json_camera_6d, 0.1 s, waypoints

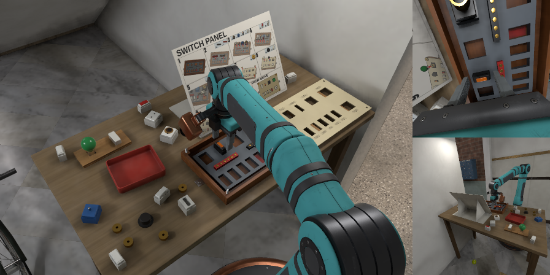R 50 8 1110, -1 68 73, 63 57 -53, 54. Base. Camera 1710, 2 -69 -72
{"arm": {"position": [0.050, 0.008, 1.110], "rotation": [0.780, -0.453, 0.432, 0.626, 0.571, -0.531], "gripper": 0.054}, "base": [0.000, 0.000, 0.000]}

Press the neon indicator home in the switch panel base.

{"arm": {"position": [0.044, 0.024, 1.119], "rotation": [0.780, -0.446, 0.439, 0.626, 0.573, -0.529], "gripper": 0.054}, "base": [0.000, -0.001, 0.001]}
